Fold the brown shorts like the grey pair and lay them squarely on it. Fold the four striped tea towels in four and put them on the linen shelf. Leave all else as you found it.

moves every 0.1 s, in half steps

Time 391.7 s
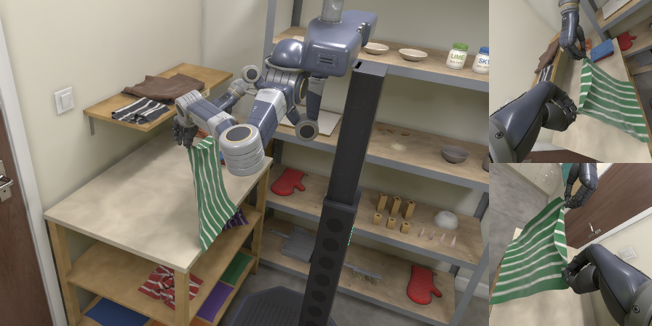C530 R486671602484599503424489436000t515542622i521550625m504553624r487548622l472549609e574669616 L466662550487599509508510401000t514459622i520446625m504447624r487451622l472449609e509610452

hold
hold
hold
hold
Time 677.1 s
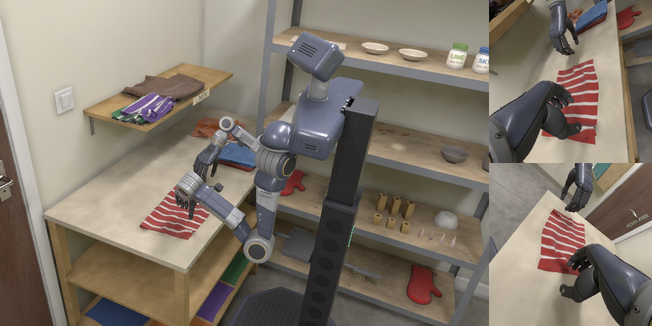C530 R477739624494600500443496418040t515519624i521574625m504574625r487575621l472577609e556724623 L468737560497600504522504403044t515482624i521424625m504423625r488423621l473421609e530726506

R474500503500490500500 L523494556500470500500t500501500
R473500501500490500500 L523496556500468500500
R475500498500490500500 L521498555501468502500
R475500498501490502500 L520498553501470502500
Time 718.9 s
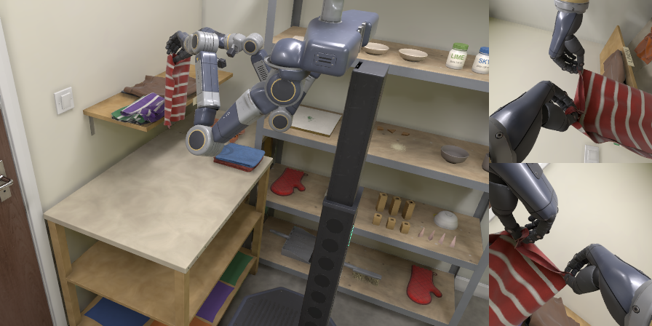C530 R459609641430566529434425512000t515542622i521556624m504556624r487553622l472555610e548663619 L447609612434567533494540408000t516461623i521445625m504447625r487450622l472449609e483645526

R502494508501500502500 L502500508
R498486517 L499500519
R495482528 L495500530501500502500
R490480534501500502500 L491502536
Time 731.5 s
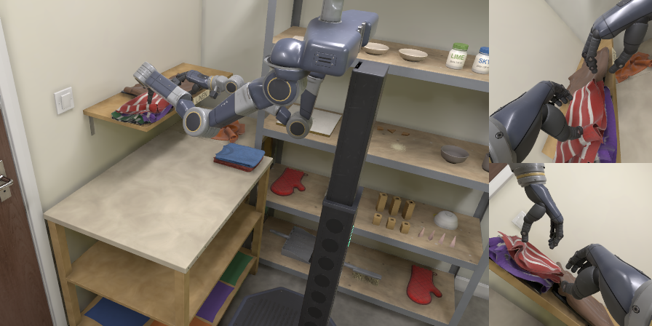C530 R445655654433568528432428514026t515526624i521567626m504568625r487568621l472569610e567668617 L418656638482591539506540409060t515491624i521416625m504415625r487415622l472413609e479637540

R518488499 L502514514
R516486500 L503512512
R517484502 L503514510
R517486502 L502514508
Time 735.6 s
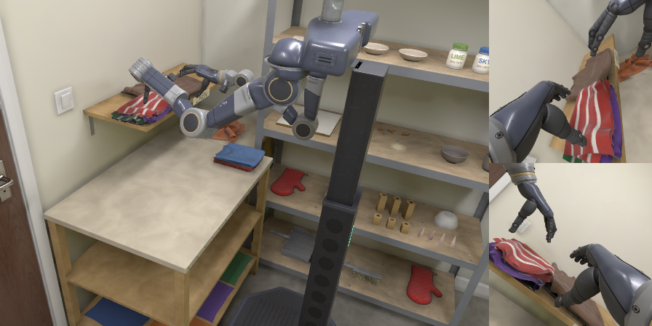C530 R455648653433568528432428514091t515494624i521601625m504600625r487601622l473596606e573668616 L416648631482590539507540409095t515508624i521398625m504399625r487397622l473400605e477636536

R518492491t500497500l499506497 L517464479500498500500
R517492494 L521472478500494500500
R517490494 L523476477500490500500
R517492494 L523480475500488500500e506516476
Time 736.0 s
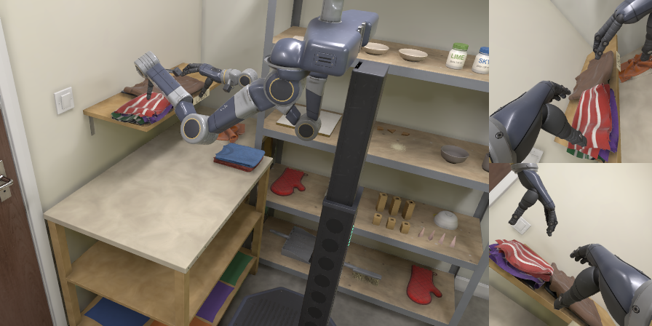C530 R458647652433568528432428514095t515492624i521601625m504601625r487602622l472599605e575669616 L420642626480590538512540409095t515508624i521398625m504399625r487397622l473400604e478639532

R516492492 L524480475500490500500
R516492492 L526482473501490502500
R517492494 L528482472499488502500
R515494494 L530484472498488501500
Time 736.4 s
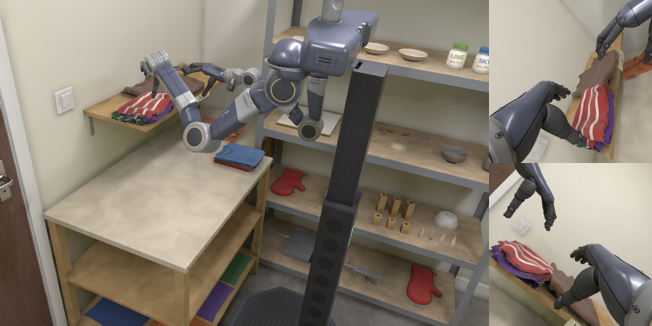C530 R461645650433568528432428514095t515492624i521602625m504601625r487602622l472599605e578669615 L425638620475590535519540411095t515508624i521398625m504399625r487397622l473400604e480643527

R515494494 L531486469500490500500
R514494492 L533488467500490500500
R514494492 L535488466498490501500
R515492494 L536488464499490502500
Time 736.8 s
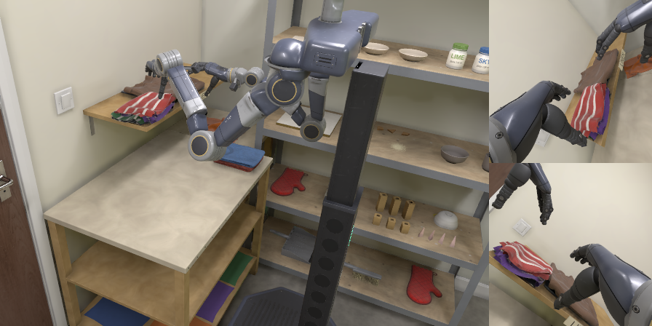C530 R464644649433568528432428514095t515492624i521602625m504601625r487602622l472599605e580669615 L432636612472590533526540412095t515508624i521398625m504399625r487397622l473400604e485648523

R515494494 L535490462499488502500
R515494494 L537492459500488500500
R513494493 L541492460500490500500
R513496493 L543494458498490501500
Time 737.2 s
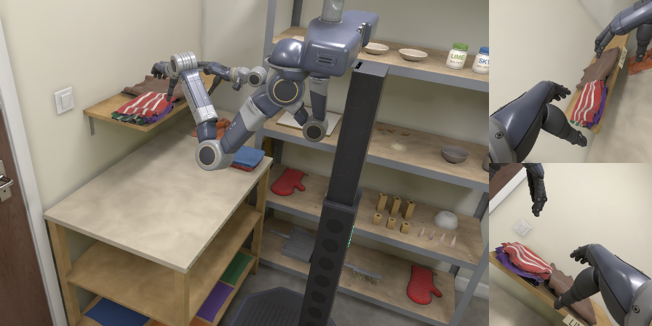C530 R466643648433568528432428514095t515492624i521602625m504601625r487602622l472599605e582669614 L440634603469590531533541415095t515508624i521398625m504399625r487397622l473400604e490653520

R513496495 L541496458498490501500
R511496495 L534498464498492501500
L526498474498494501500
R504498499 L515498486
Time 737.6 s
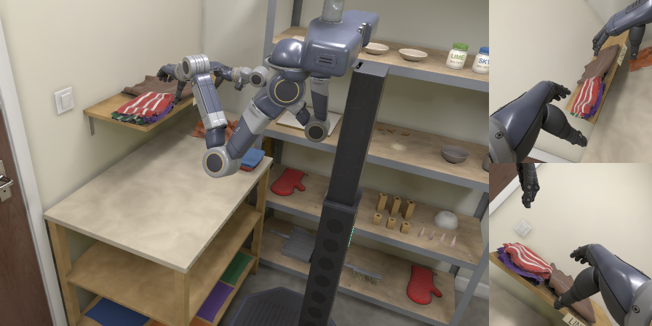C530 R468643647433568528432428514095t515492624i521602625m504601625r487602622l472599605e584669614 L446633596466590528538540417095t515508624i521398625m504399625r487397622l473400604e496657518

hold
L502500499500500500500
hold
hold
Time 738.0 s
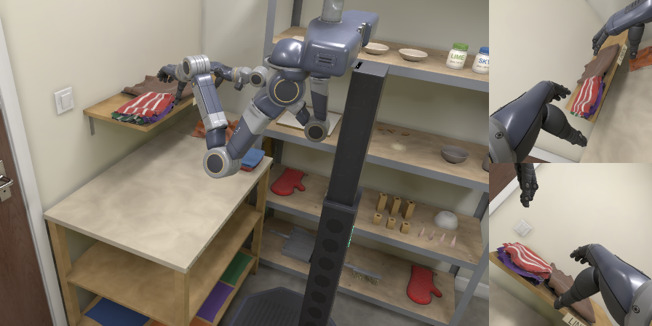C530 R468643647433568528432428514095t515492624i521602625m504601625r487602622l472599605e584669614 L446634596466590528538540417095t515508624i521398625m504399625r487397622l473400604e497657517

hold
hold
L502498499
hold
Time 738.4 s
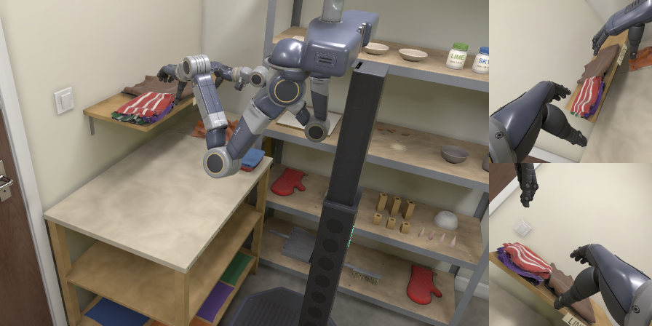C530 R468643647433568528432428514095t515492624i521602625m504601625r487602622l472599605e584669614 L446634596466590528538540417095t515508624i521398625m504399625r487397622l473400604e496657517

hold
hold
hold
hold
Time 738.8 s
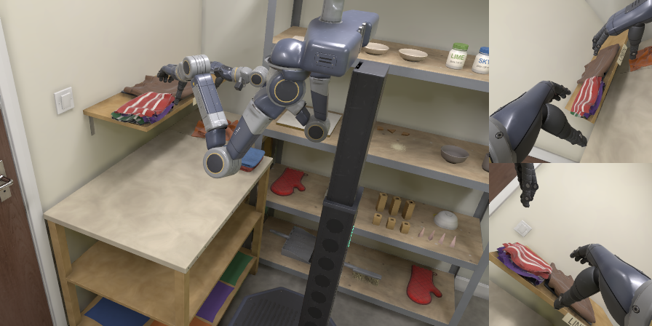C530 R468643647433568528432428514095t515492624i521602625m504601625r487602622l472599605e584669614 L446634596466590528538540417095t515508624i521398625m504399625r487397622l473400604e496657517

done
